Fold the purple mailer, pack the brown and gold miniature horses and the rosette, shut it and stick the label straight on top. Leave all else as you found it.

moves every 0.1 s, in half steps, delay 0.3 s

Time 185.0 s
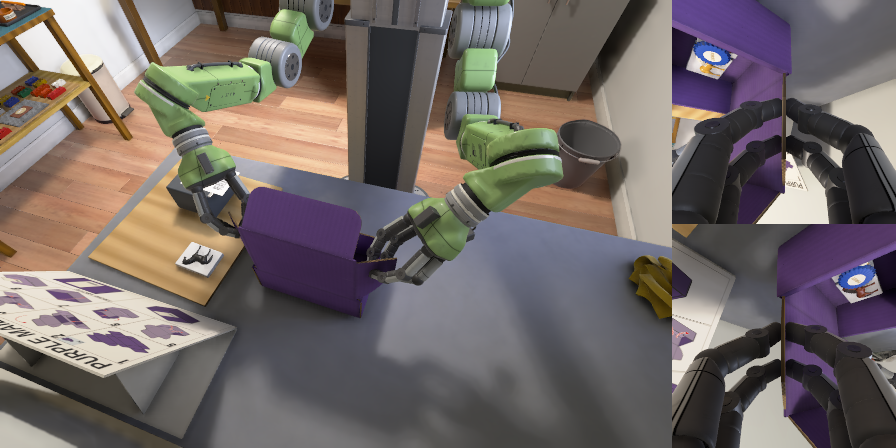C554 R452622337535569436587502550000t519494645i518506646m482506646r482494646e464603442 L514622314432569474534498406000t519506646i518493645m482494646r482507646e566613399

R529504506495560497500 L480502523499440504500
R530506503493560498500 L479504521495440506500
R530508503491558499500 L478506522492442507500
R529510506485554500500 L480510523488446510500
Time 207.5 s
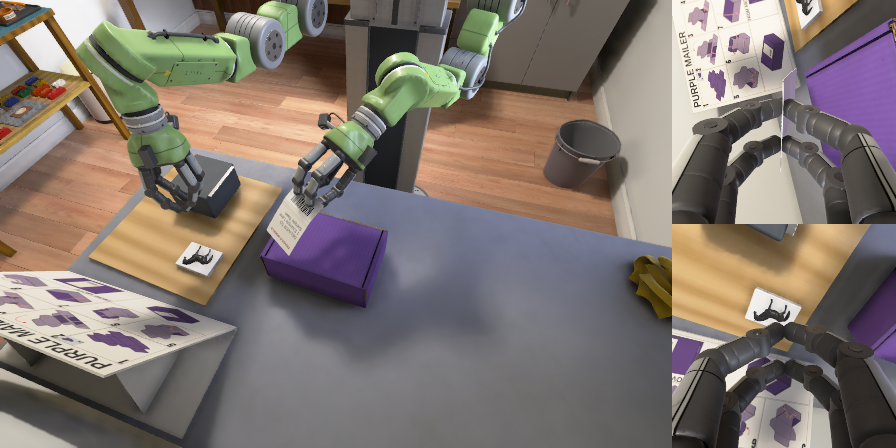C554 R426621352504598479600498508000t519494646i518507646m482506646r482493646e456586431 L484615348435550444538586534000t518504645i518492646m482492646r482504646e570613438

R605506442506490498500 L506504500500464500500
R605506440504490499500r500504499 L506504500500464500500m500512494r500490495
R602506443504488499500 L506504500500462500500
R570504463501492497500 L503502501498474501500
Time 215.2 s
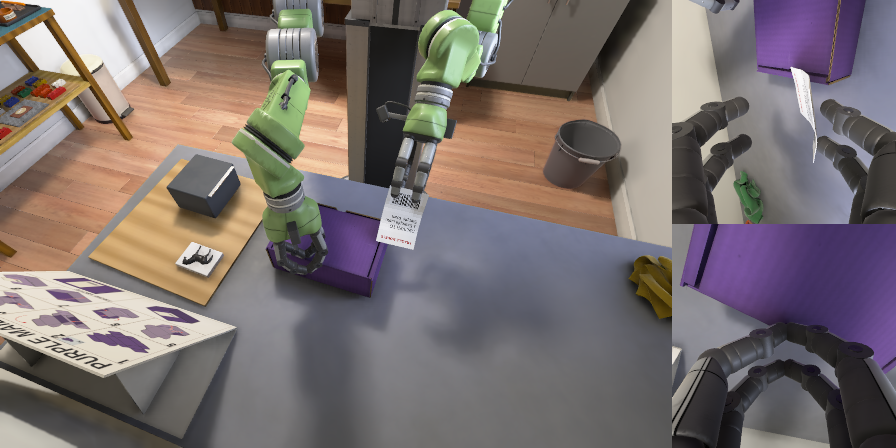C554 R480637329509599486597495522000t519497644i518507645m482505646r482495646e477586414 L529618353475574438527567569059t518538647i518463647m482462647r482537646e578607451

R431444520500496500500 L503504510515486502500t500495498i500508498m500508498r500488498
R429450520 L502504508513486500500t500496499i500506499m500506499r500492499
R454470513 L502504508513488500500t500496499i500507499m500507499r500493499
R483490505 L502506508513488500500t501500500i500501500m500501500r500499500
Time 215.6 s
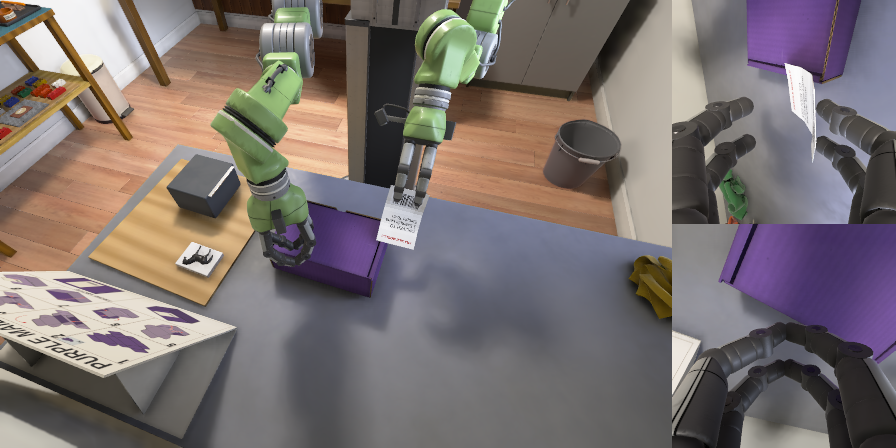C554 R474629329509599486597495522000t519497645i518506645m482505646r482495646e474582414 L530620353481580443521560577051t518534647i518467647m482467647r482535646e577606448

Rt500516491i500474485m500472483r500528483 L502506508509492501500t500498500i500503499m500503499r500497500
Rt500509495i500483491m500482490r500519490 L503502510t500501500i500498500m500498500r500501500
Rt500502498i500493497m500492496r500508496 L503502510t500499500i500502500m500502500r500498500
Rt500499499i500498499m500497498r500504498 L501502510t500498500i500502500m500502500
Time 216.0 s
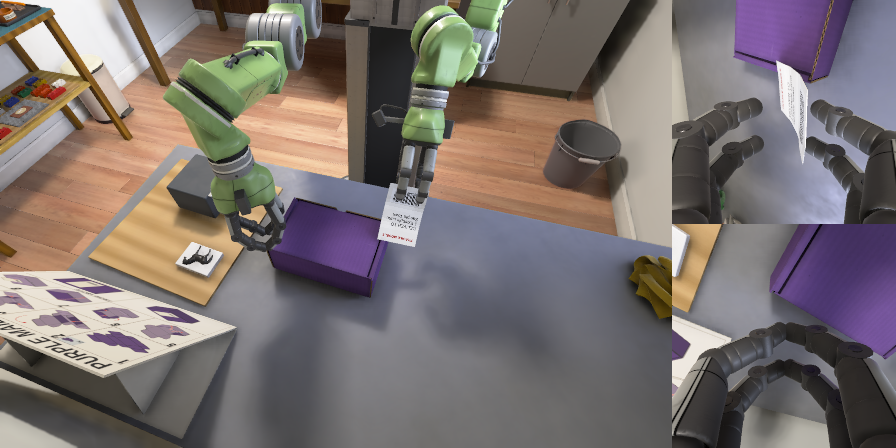C554 R464622332509599486597494524000t519497645i518506645m482505646r482495646e470579415 L531621355485585449513552584039t518529645i518474645m482474645r482526645e575604445

Rt500499499r500503498 Lt500491499i500510498m500510498r500490498
Lt500491499i500510498m500510498r500490498
Ri500498499 Lt500492499i500509498m500509498r500491498
Rm500496498 Lt500493499i500507499m500507499r500493499
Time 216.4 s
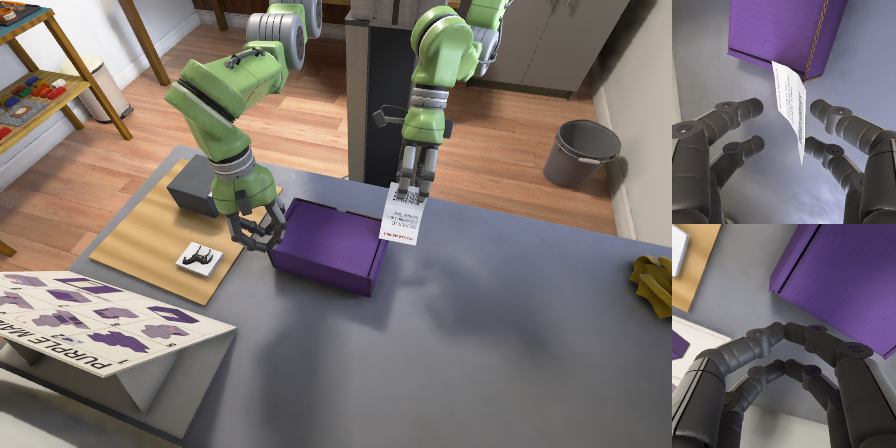C554 R464622332509599486597495524000t519494645i518507646m482506646r482494646e470579415 L531622356485586450511551585036t519528645i518476645m482475645r482525645e576603446

R501498502 Lt500494499i500506499m500506499r500494499
Rt500499502i500500502m500501501r500499501 Lt500495499i500505499m500505499r500495499
Lt500496500i500505500m500505500r500495500
Rt500500501i500499501 Lt500496500i500504500m500504500r500496500
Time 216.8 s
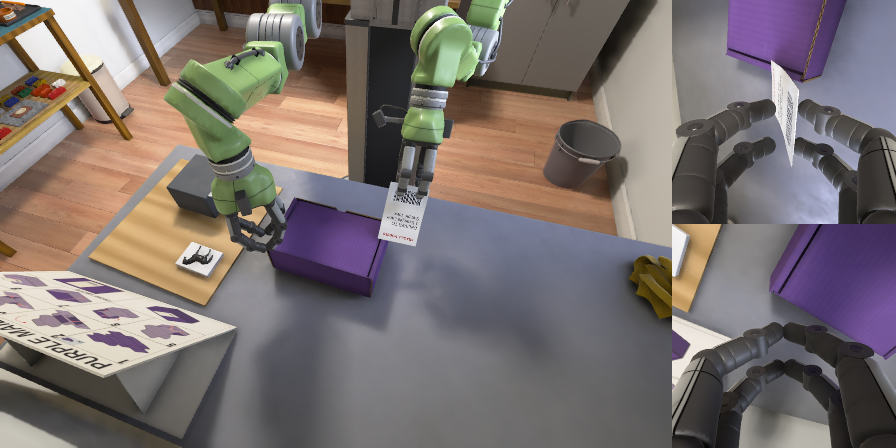C554 R464623332509599486597495523000t519493645i518507645m482506646r482494646e470579415 L531622356485586450511551585015t519518644i518486643m482486643r482514643e576603446

Rt500502498i500494497m500495497r500504497 L501498504t500496500i500504500m500504500r500496500
Rt499513493i500480489m500481489r500519489 Lt500496499i500504499m500504499r500496499
Rt499521487i500470479m500470480r500530480 L501498504t500496499i500504499m500505499r500495499
Rt500515492i500478487m500478487r500522487 Li500504499
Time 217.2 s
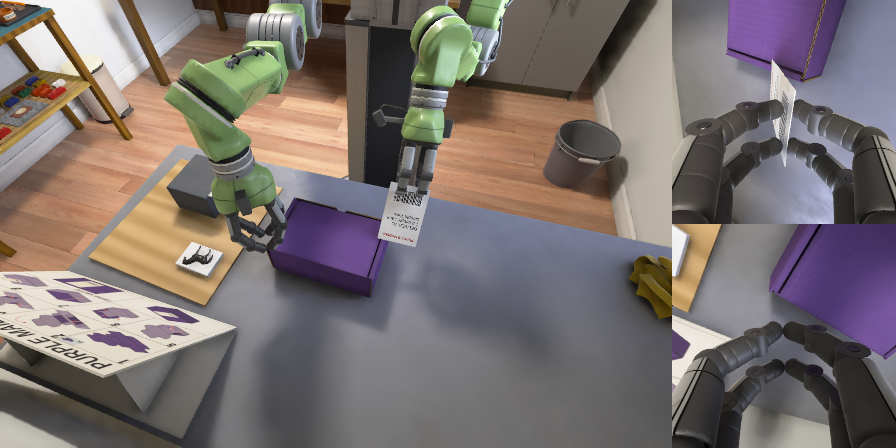C554 R464622332509599486597495523000t519492647i518507647m482508647r482492647e470579415 L531622356485586450511551585003t519511644i518492643m482492643r482508643e576603446

Rt500507496i500488494m500488494r500511494 Lt500497500r500495499
Rt500500499i500499499m500499499r500501499 Lt500496499i500504499m500506498
Rt500499500i500500499m500500499r500500499 L498492501499500498500
Rr500501499 L494480500495502497500t500497499i500505498r500494498
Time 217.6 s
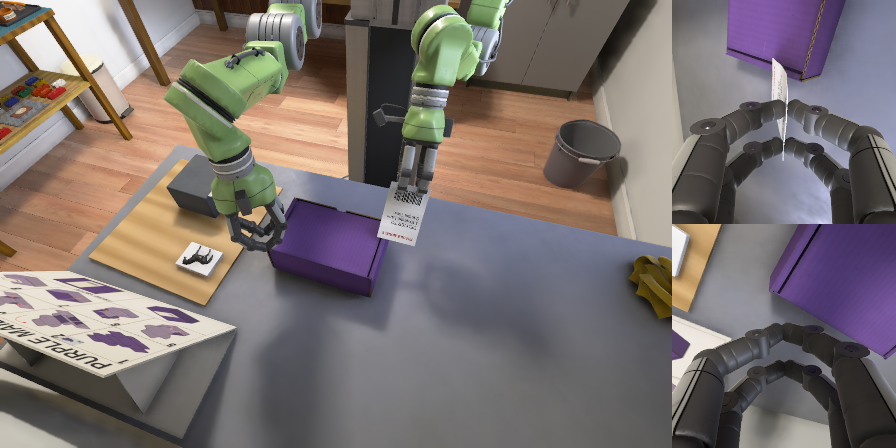C554 R464622332509599486597495523000t518494645i518504645m482505645r482495645e470579415 L531622357485586450511551585000t519509644i518494643m482493643r482507643e576603447

L489472499493502498500
Rt500505498i500493497m500493497r500507497 L487470498491502497500
Rt500514493i500480489m500480489r500520489 L485472498489502497500
Rt500516491i500477486m500477486r500523486 L482476497487504498500
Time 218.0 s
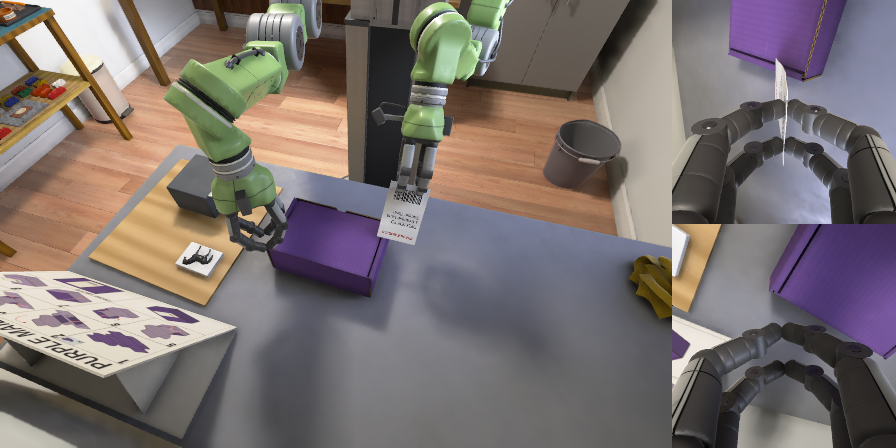C554 R464622332509599486597495523000t518492645i518506645m482507645r482493645e470579415 L531620357486585449512552584000t519508644i518494643m482494644r482507644e576603446

Rt500508495i500487493m500487493r500513493 L479480498487504500500
Rt500501499i500497499m500497499r500502499 L476480497485504500500
Rt500498501i500501501m500501501r500498501 L481484500487502500500
Rt500499500 L490492501
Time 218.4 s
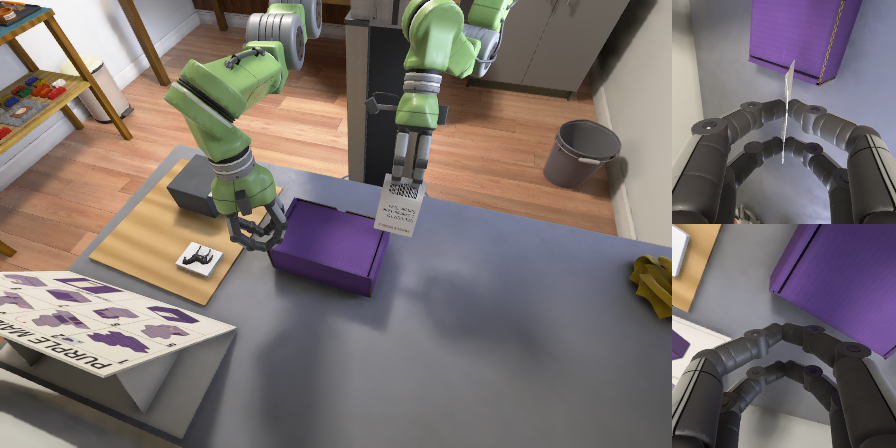C554 R464622332509599486597495523000t518494645i518504644m482505644r482495644e470579415 L527615356487581443515558580000t519508644i518495643m482493644r482506644e575603444

hold
Rt500504498i500494497m500494497r500506497
Rt500514492i500481488m500481488r500519488
Rt500521487i500471479m500471479r500530479
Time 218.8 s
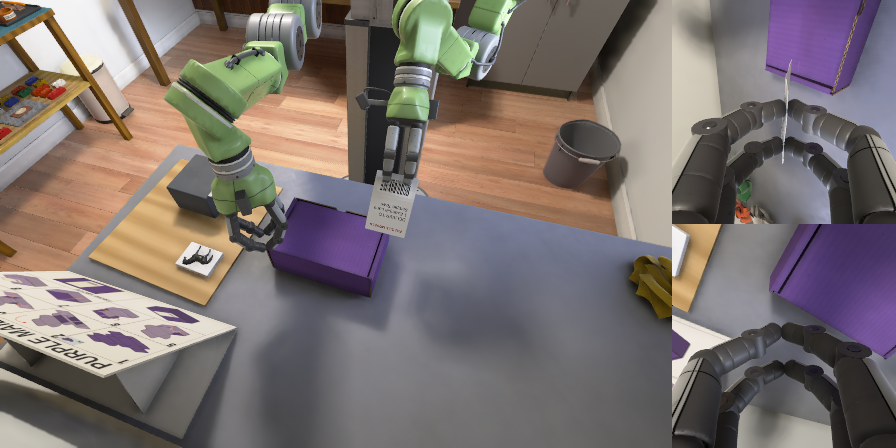C554 R464622332509599486597495523000t518491645i518505646m482507645r482493645e470579415 L524611355486577437516564575000t519508644i518495643m482493644r482506644e575604444

Rt500515491i500478486m500478486r500522486
Rt500508495i500488493m500488493r500512493
Rt500500499i500498499m500498499r500502499
Rt500497501i500504501m500503501r500497501
Rt500497501m500503501
Ri500502501r500498501
Rt500508497i500489495m500489495r500511495
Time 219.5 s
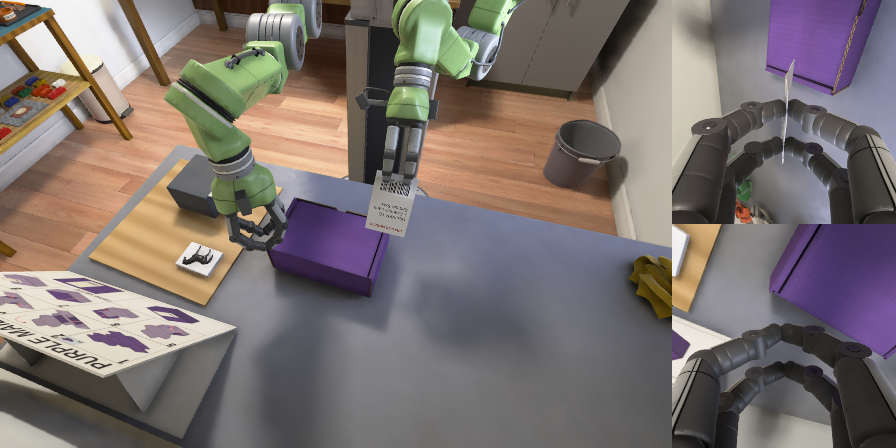C554 R464622332509599486597495523000t518492643i518504644m482506643r482494643e470579415 L524612355486577437516564575000t519508644i518495643m482493644r482506644e575604444

Rt500518491i500475485m500475486r500525486 Lr500494497
Rt500522488i500471480m500470480r500530480
Rt500515492i500479487m500478487r500522487
Rt500508496i500488494m500488494r500512494
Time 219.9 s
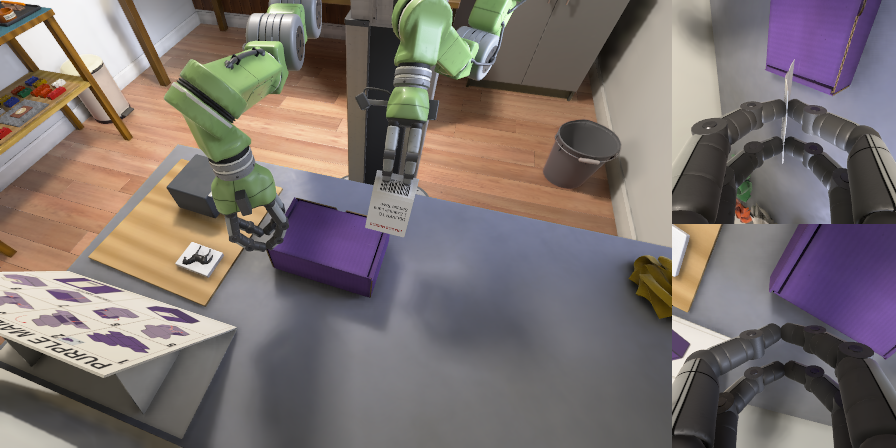C554 R464622332509599486597495523000t518492643i518504644m482506643r482494643e470579415 L524612355486577437516564575000t519508644i518495643m482493644r482506644e575604444

Rt500500499i500498499m500497499r500502499
Rt500496501i500503502m500503502r500497502
Rm500503501 Li500504499
hold
Rt500509496i500489494m500488494r500512494
Rt500519491i500476485m500475485r500525485 Li500504498
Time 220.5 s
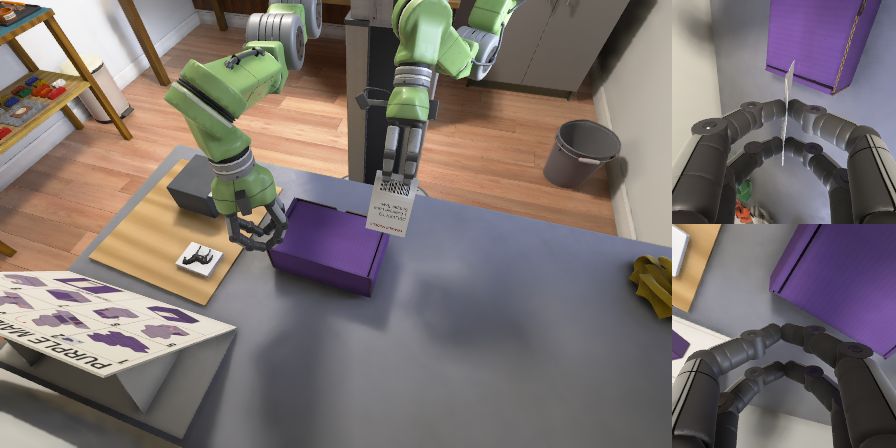C554 R464622332509599486597495523000t518491644i518505644m482506644r482493644e470579415 L524612355486577437516564575000t519508644i518495643m482493644r482506644e575604444

Rt500522488i500471480m500470480r500530480
Rt500515492i500479486m500478486r500522486
Rt500507496i500487493m500488493r500512493
Rt500500499i500497499m500497499r500503499
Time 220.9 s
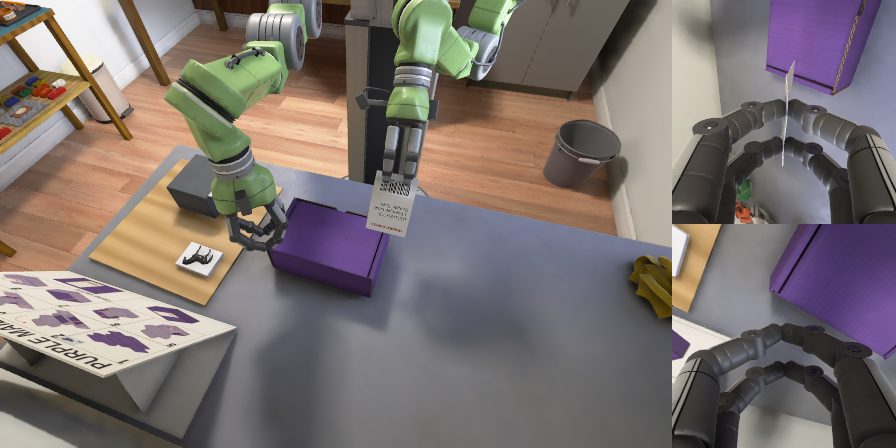C554 R464622332509599486597495523000t518493643i518504644m482505643r482495643e470579415 L524612355486577437516564575000t519508644i518495643m482493644r482506644e575604444

Rt500496501i500503501m500503501r500497501
Rm500503501
Ri500502501
Rt500507498i500490496m500490496r500510496
Rt500517492i500477486m500476487r500524487
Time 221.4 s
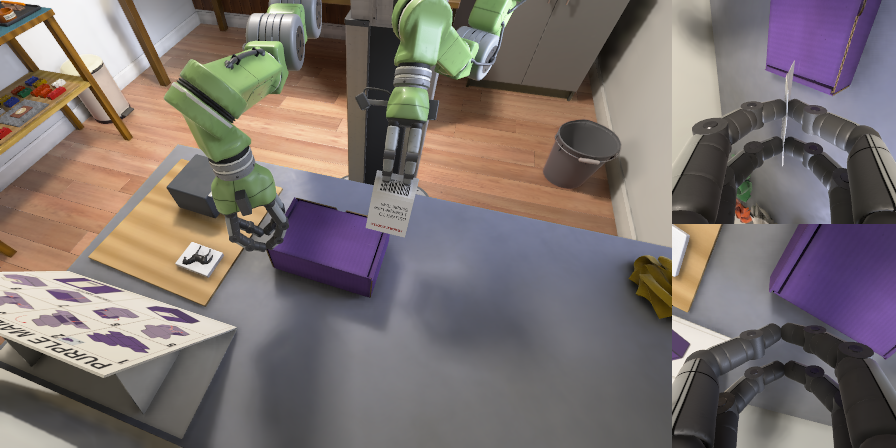C554 R464622332509599486597495523000t518491644i518506644m482507644r482493644e470579415 L524612355486577437516564575000t519508644i518495643m482493644r482506644e575604444

Rt500522487i500471479m500470480r500530480
Rt500516491i500478486m500477486r500523486
Rt500508496i500487493m500486493r500513493
Rt500501500i500497499m500496499r500504499
Rt500497501i500503502m500503502r500497502
Rt500497501r500498501
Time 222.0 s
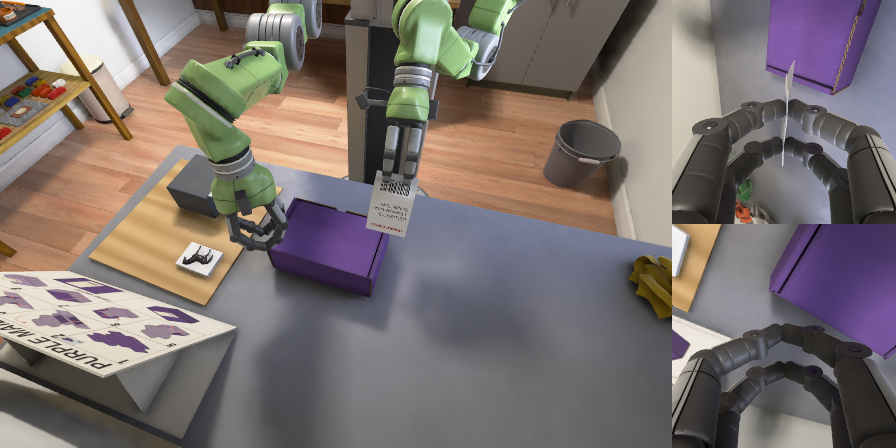C554 R464622332509599486597495523000t518493644i518504644m482505643r482494644e470579415 L524612355486577437516564575000t519508644i518495643m482493644r482506644e575604444

Rt500498500i500502501 Lt500496498
Rt500507497i500490495m500489495r500510495
Rt500517492i500477486m500476486r500524486
Rt500522487i500471479m500470479r500530479
Rt500516491i500478485m500477485r500523485
Rt500508496i500487493m500486493r500514493
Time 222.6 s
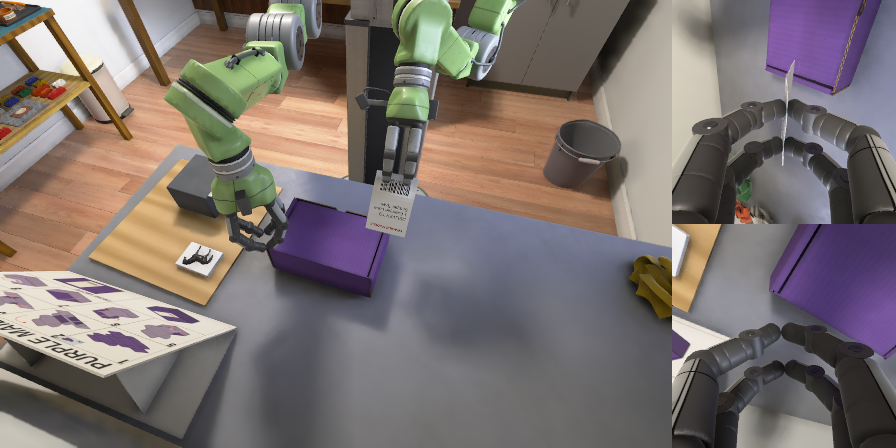C554 R464622332509599486597495523000t518491644i518505645m482506644r482493644e470579415 L524612355486577437516564575000t519508644i518495643m482493644r482506644e575604444

Rt500501499i500497498m500496498r500504498 Lt500497499
Rt500496501i500503501m500503501r500497501
Ri500503502
hold
Rt500507497i500490495m500490495r500510495
Rt500517492i500476486m500476487r500524487
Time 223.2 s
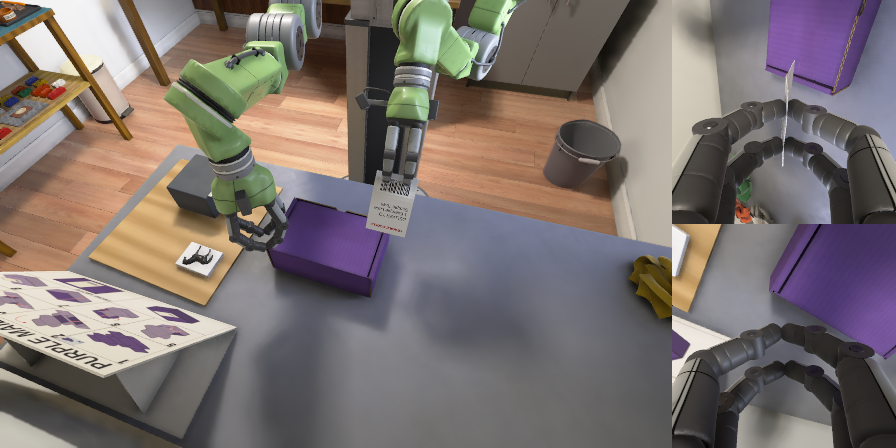C554 R464622332509599486597495523000t518491644i518506644m482507644r482493644e470579415 L524612355486577437516564575000t519508644i518495643m482493644r482506644e575604444

Rt500522488i500470479m500470480r500530480 L496498501m500505498
Rt500515492i500478486m500478486r500522487 L468502498497502499500
Rt500507496i500487493m500487493r500512494 L435504493495506497500
Rt500500499i500497499m500497499r500503500 L415506491493508498500r500495498
Rt500496501i500503501m500502501r500497501 L409506491493506498500
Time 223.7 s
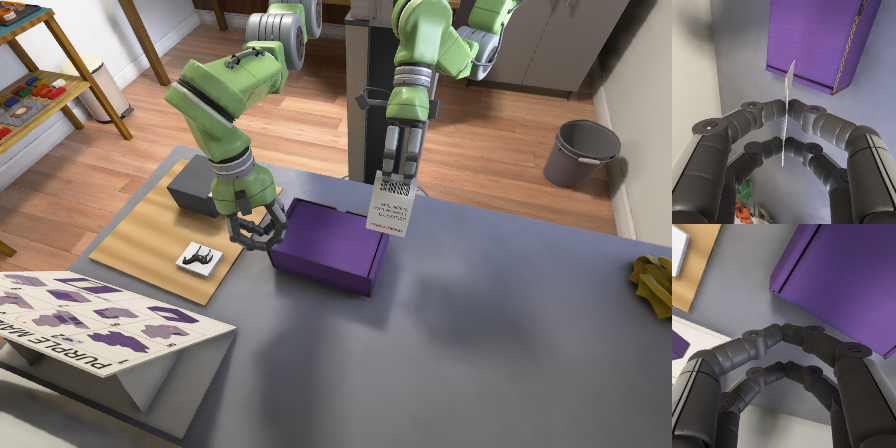C554 R464622332509599486597495523000t518494643i518504644m482505643r482495643e470579415 L523611355486577437516564575000t519508644i518495643m482493644r482506644e575604444

Ri500503501m500502501r500497501 L409506491493506498500
Ri500502501 L413506490493506498500
Rt500508497i500489495m500488495r500512495 L424510492494506500500
Rt500518491i500476485m500475485r500525485 L438516496494506500500
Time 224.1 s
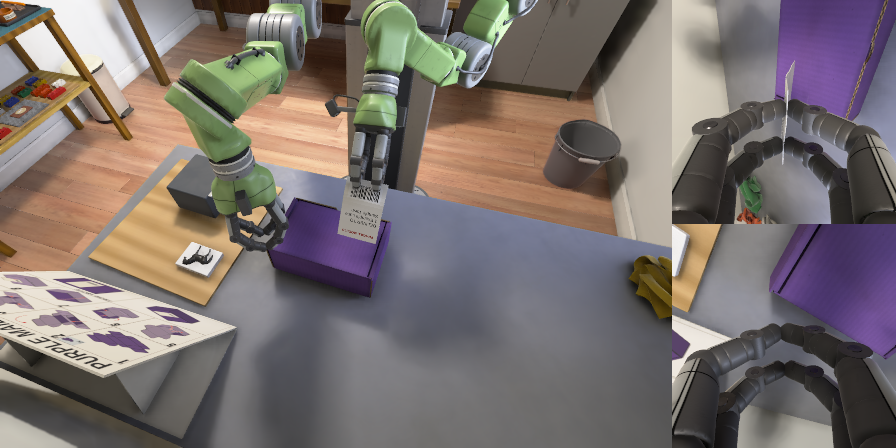C554 R464623332509599486597495523000t518491644i518505644m482507644r482493644e470579415 L508613352485575435521567572000t519508644i518495643m482493644r482506644e568604437

Rt500522488i500471480m500470480r500530480 L461526502
Rt500515492i500479486m500478486r500522486 L482532508496502501500
Rt500507496i500488493m500488493r500513493 L496532514495502504500
Rt500500499i500498499m500497499r500503499 L504526518
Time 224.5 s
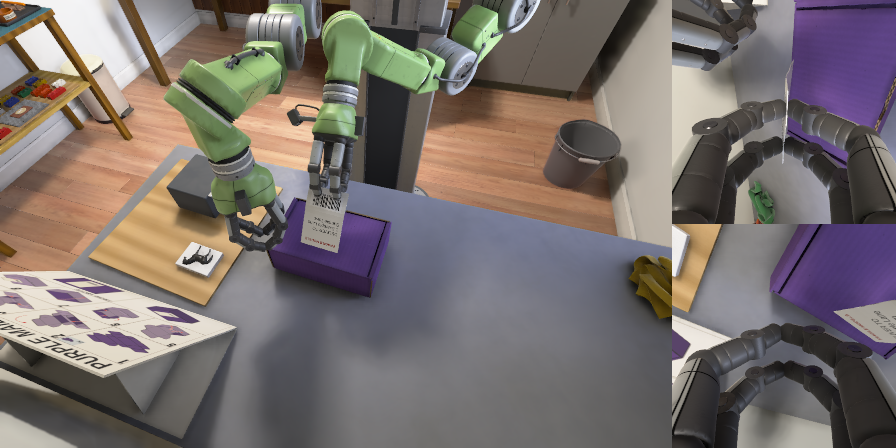C554 R464622332509599486597495523000t518493643i518503644m482505643r482494643e470579415 L491615350484572432524569568000t519508644i518495643m482493644r482506644e559604431

Rt500496501i500503502m500503501r500497501 L506524519498500501500
L506520519498500501500
L508522518
Rt500509497i500489495m500488495r500512495 L507520517
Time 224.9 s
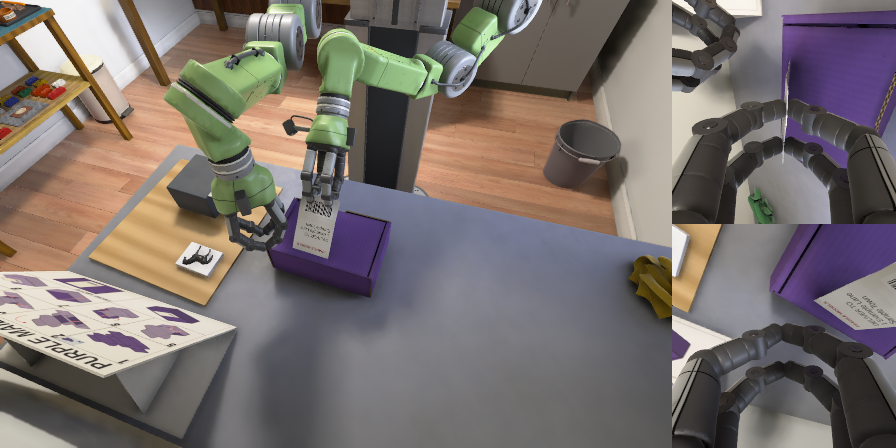C554 R464622332509599486597494523000t518492643i518504644m482506643r482494643e470579415 L489622352482570431524571566000t519508644i518495643m482493644r482506644e561607433

Rt500518491i500475485m500475486r500525486 L504512511
Rt500522488i500471479m500470480r500530480
Rt500515492i500478486m500478487r500522487 L501500502
Rt500507496i500488493m500487493r500513493
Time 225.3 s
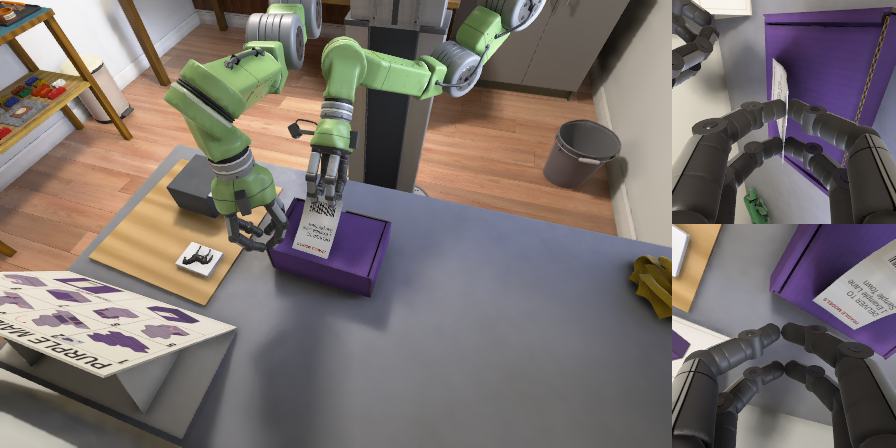C554 R464622332509599486597494523000t518491644i518505645m482506644r482493644e470579415 L490626356482569430524572565000t519508644i518495643m482493644r482506644e565608436

Rt500500499i500498499m500497499r500503499
Rt500496501i500503501m500503501r500497501
Ri500503501
Ri500502501
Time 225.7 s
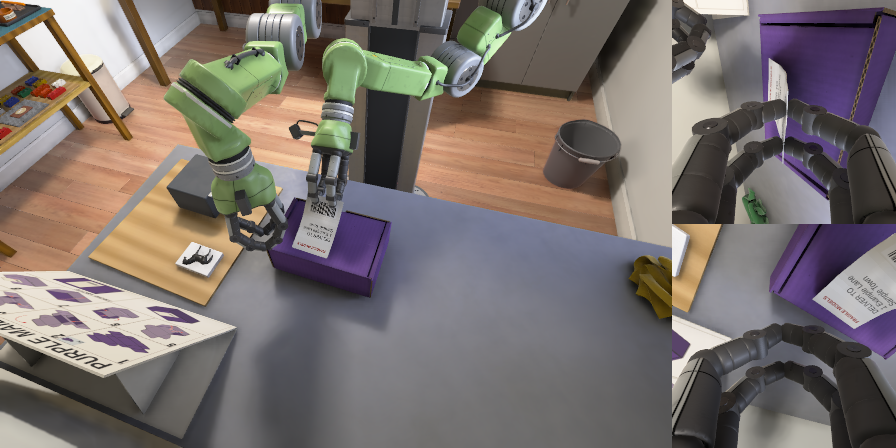C554 R464622332509599486597494523000t518493643i518504644m482505643r482495643e470579415 L490627356482569430524572565000t519508644i518495643m482493644r482506644e565608436

Rt500508497i500490495m500490495r500510495
Rt500518491i500476486m500476486r500524486
Rt500522487i500471479m500470480r500530480
Rt500515491i500478485m500477486r500523486
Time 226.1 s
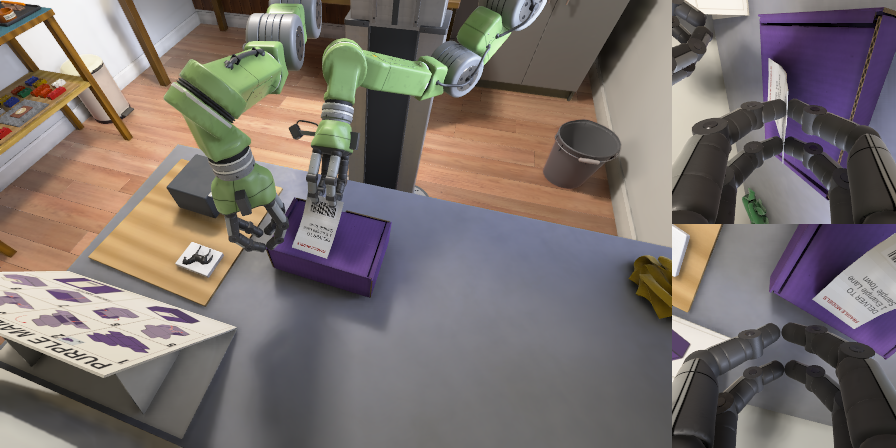C554 R464622332509599486597494523001t518490644i518506645m482508644r482492644e470579415 L490627356482569430524572565000t519508644i518495643m482493644r482506644e565608436

Rt500508496i500487493m500486493r500513493
Rt500501500i500497499m500496499r500504499
R511504503t500496502i500503502m500503502r500497502 L501504502498498501500
R528512504t500497501 L501514504498496501500
R540520506 L504520505498496501500
R544522507t500510495i500486492m500486492r500514492 L504520507498496501500
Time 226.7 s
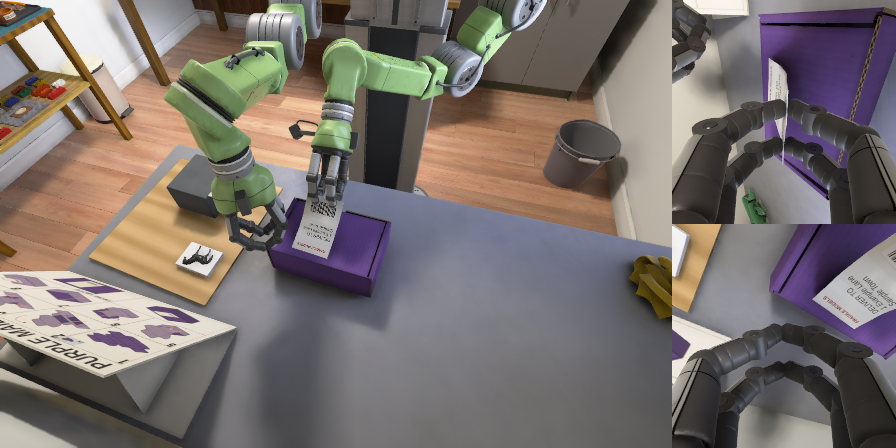C554 R464622332509599486597494523000t518493643i518504644m482505643r482494643e470579415 L490627356482569430524572565000t519508644i518495643m482493644r482506644e565608436

R544520507t500520490i500473483m500473483r500527483 L504518507496498501500
R544520505t500521488i500471480m500470480r500529480 L502516506496498501500
R542520506t500513493i500481488m500480488r500520489 L502514506t500496498
R544522505t500506497i500490495m500489495r500511495 L502514506498498501500
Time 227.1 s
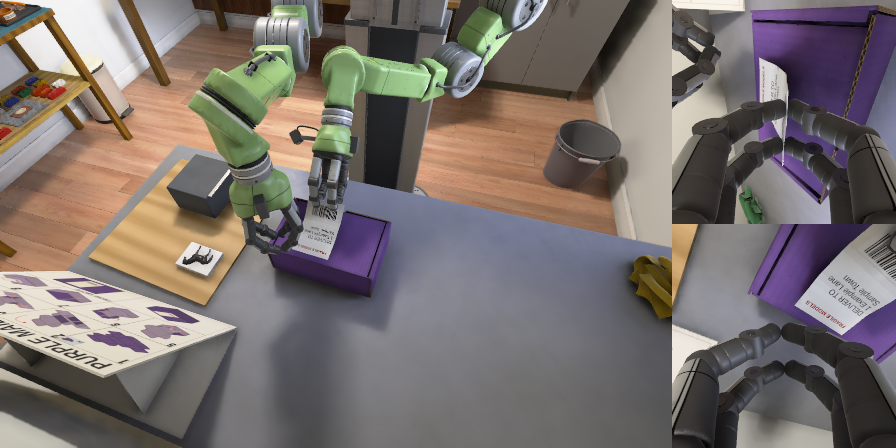C554 R471626333509599486597495523000t518492644i518504644m482506644r482494644e473581416 L491631357484568429522573565000t519508644i518495643m482493644r482506644e566609437

R531516505t500499500i500499500m500499500r500501500 L501512504
R516506503t500496501i500503502m500503502r500497502
Rm500502501r500498501
hold
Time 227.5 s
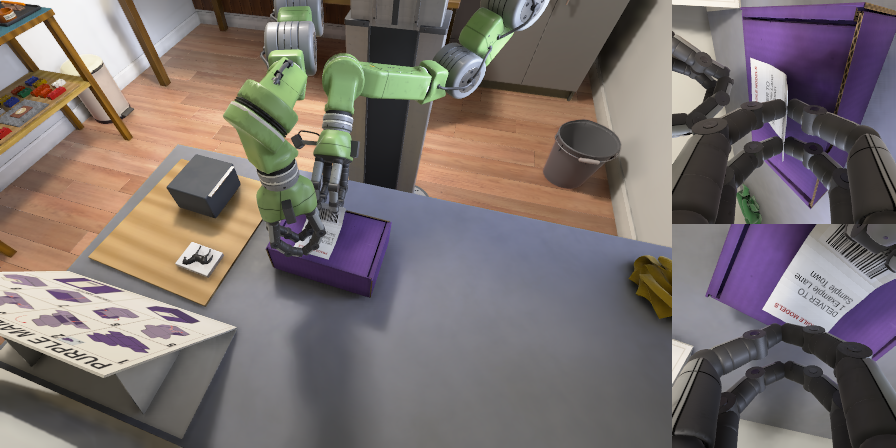C554 R480631333509599486597495523000t518493643i518504644m482505643r482495643e477584418 L491634358484567427521574564000t519508644i518495643m482493644r482506644e567611437

Rt500510495i500486492m500486492r500514492
Rt500520489i500473482m500473482r500527483
Rt500521488i500472480m500470480r500529480
Rt500514493i500480488m500479488r500521488
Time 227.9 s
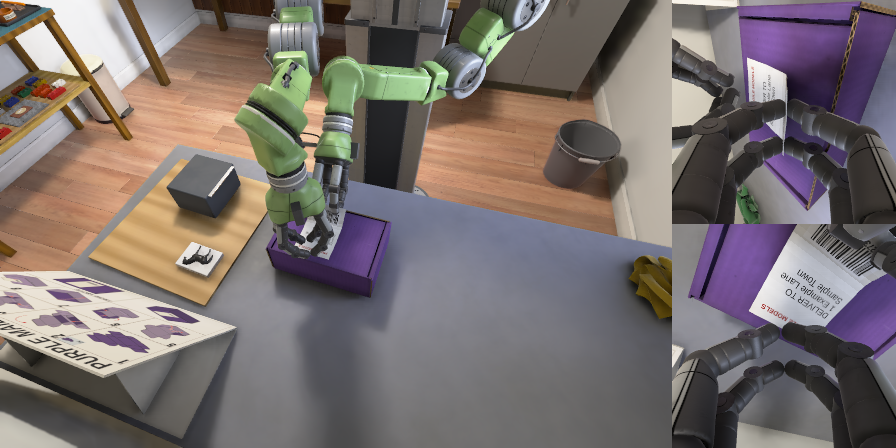C554 R482632334509599486597495523000t518490644i518506645m482507645r482493644e478585418 L491635358484567427521574564000t519508644i518495643m482493644r482506644e568611438

Rt500507497i500489494m500488494r500511494
Rt500499500i500499500m500498500r500502500
Rt500496502i500504502m500503502r500497502 Li500505498
Rt500497501
Ri500502501m500501500
Rt500508497i500490495m500489495r500510495
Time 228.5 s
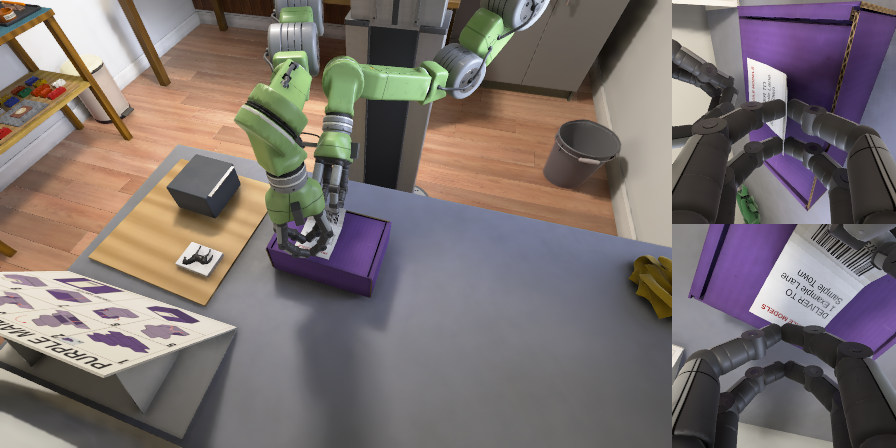C554 R482632334509599486597495523000t518491644i518504644m482506644r482494644e478585418 L491635358484567427521574564000t519508644i518495643m482493644r482506644e568611438

R503504501501502496500t500518491i500476486m500476486r500524486
R507516502508508485500t500522487i500470479m500470479r500530479
R511526503510512478500t500515491i500478485m500477485r500523485
R509524501507508483500t500508496i500487493m500486493r500514493
R504520501503504491500t500501500i500497499m500496499r500504499
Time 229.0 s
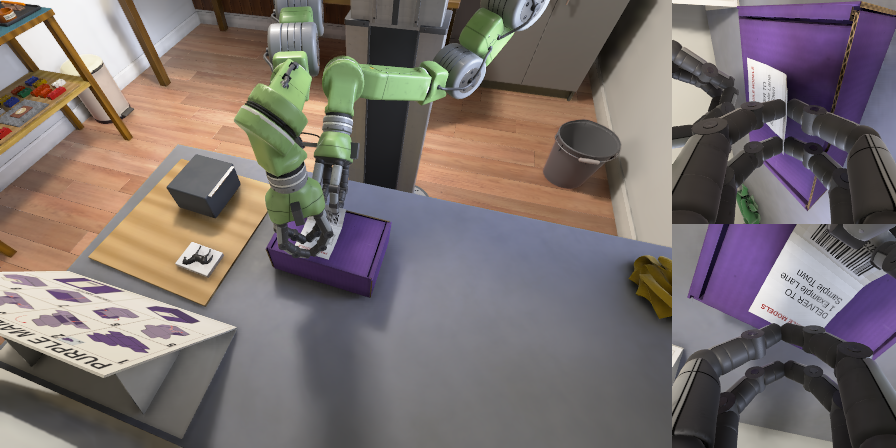C554 R483632333510599486597493523000t518493643i518504644m482505644r482494643e477585418 L491635358484567427521574564000t519508644i518495643m482493644r482506644e568611438

R501514502t500496501i500503501m500503501r500497501 L501498504
R501510504i500503502 Lt500497499
R501508504t500504498i500492496m500492496r500508496 Lr500494497
Rt500513493i500479487m500478487r500522487
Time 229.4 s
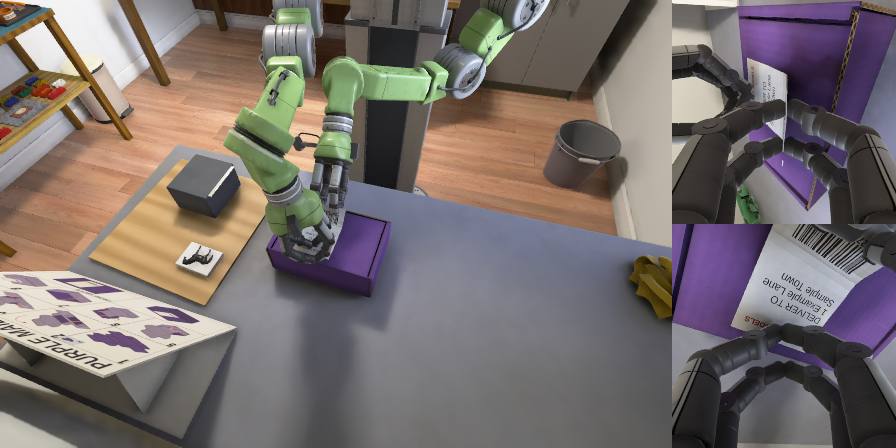C554 R484637333521597491597481517000t518493644i518504644m482506644r482494644e475584416 L491635357484567427521574564000t519508644i518495643m482493644r482506644e568611438

Rt500518489i500472479m500471480r500529480
Rt500517490i500472480m500471481r500529481
R502498506498498501500t500518491i500472481
R503486510496494499500i500471481m500470481r500529482
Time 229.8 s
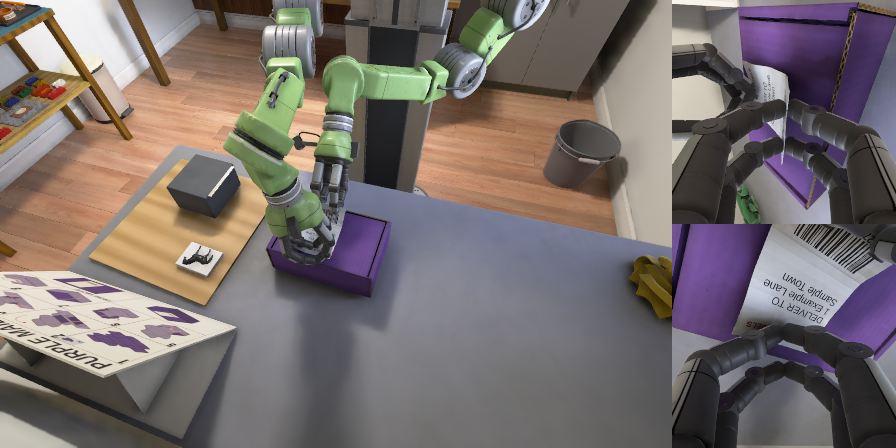C554 R484638334521597491597481516000t518494642i518505644m482505643r482494643e475585416 L491635358484567427521574564000t519508644i518495643m482493644r482506644e568611438

R505478515495494497500t500519491i500470481r500530482
R507482523t500519490m500469481
R507496527t500519490i500468480r500531481
R507508521500498500500t500519490i500468479m500468480
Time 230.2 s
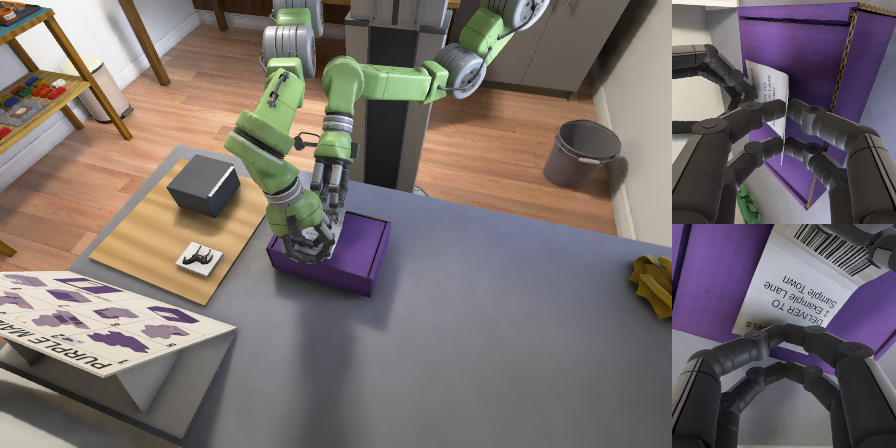C554 R485638334521597490596481518000t518495642i518505644m482505643r482495643e475585417 L491635358484567427521574564000t519508644i518495643m482493644r482506644e568611438

R503514510t500520489i500467478r500532480
hold
Rt500516491i500471482m500472483r500528483
Rt500510495i500480489m500481489r500519490
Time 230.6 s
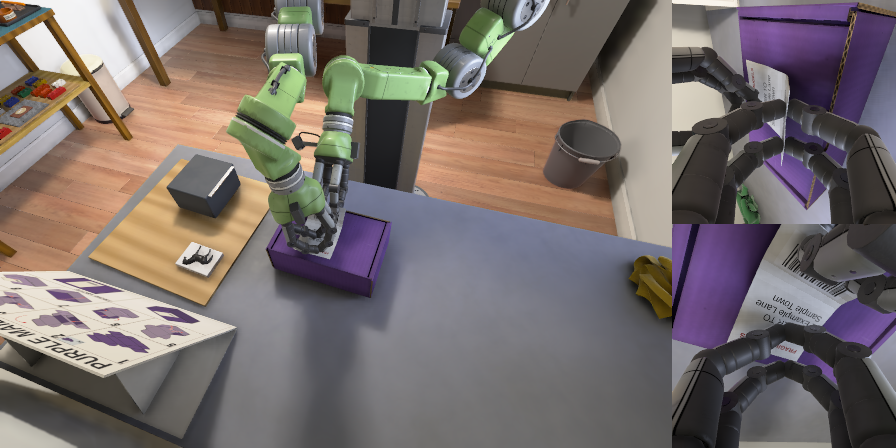C554 R486636339522597489596480520000t518496643i518505645m482505644r482495644e476587422 L491635358484567427521574564000t519508644i518495643m482493644r482506644e568611438

Rt500503498i500490495m500490495r500509495
R501502502t500497501i500499500m500499500r500500499 L501496502t500499499i500502499m500502499r500497499
R501510502t500497500m500499499r500500499 Lt500501500i500499500m500499500r500501500
R501514502500502500500t500503499i500491496m500491496r500509496 L500496500
